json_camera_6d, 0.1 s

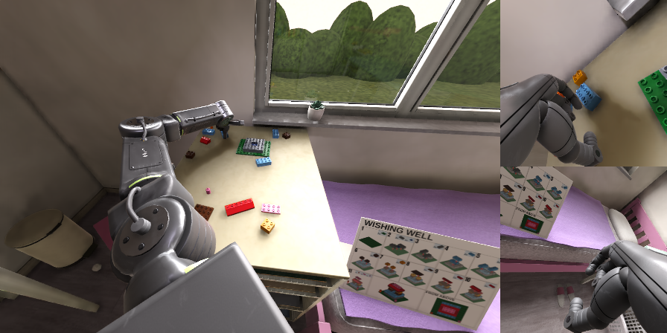R 571 478 79, 0 75 66, 73 -45 52, 22, tips 14 15 90, 13 63 92, 5 37 62, -8 34 55, -18 33 50. L -122 -157 825, -11 66 74, 10 75 -66, 22, tips 13 -15 90, 13 -63 92, 5 -37 62, -8 -34 55, -18 -33 49. Base. Head 55 41. Camera 1299, 0 -75 -66
{"right": {"position": [0.571, 0.478, 0.079], "rotation": [-0.684, -0.480, 0.550, 0.730, -0.450, 0.515], "gripper": 0.022, "thumb": [0.014, 0.015, 0.090], "index": [0.013, 0.063, 0.092], "middle": [0.005, 0.037, 0.062], "ring": [-0.008, 0.034, 0.055], "little": [-0.018, 0.033, 0.050]}, "left": {"position": [-0.122, -0.157, 0.825], "rotation": [0.989, -0.002, 0.148, 0.100, 0.747, -0.657], "gripper": 0.022, "thumb": [0.013, -0.015, 0.090], "index": [0.013, -0.063, 0.092], "middle": [0.005, -0.037, 0.062], "ring": [-0.008, -0.034, 0.055], "little": [-0.018, -0.033, 0.049]}, "base": [0.000, 0.000, 0.000], "head": [0.959, 0.720]}

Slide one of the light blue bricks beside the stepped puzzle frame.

{"right": {"position": [0.572, 0.479, 0.079], "rotation": [-0.684, -0.480, 0.550, 0.730, -0.449, 0.515], "gripper": 0.022, "thumb": [0.014, 0.015, 0.090], "index": [0.013, 0.063, 0.092], "middle": [0.005, 0.037, 0.061], "ring": [-0.008, 0.034, 0.055], "little": [-0.018, 0.033, 0.049]}, "left": {"position": [-0.134, -0.154, 0.829], "rotation": [0.991, 0.028, 0.129, 0.063, 0.756, -0.651], "gripper": 0.022, "thumb": [0.013, -0.016, 0.090], "index": [0.013, -0.063, 0.092], "middle": [0.005, -0.037, 0.061], "ring": [-0.008, -0.034, 0.055], "little": [-0.018, -0.033, 0.049]}, "base": [0.000, 0.000, 0.000], "head": [0.958, 0.720]}
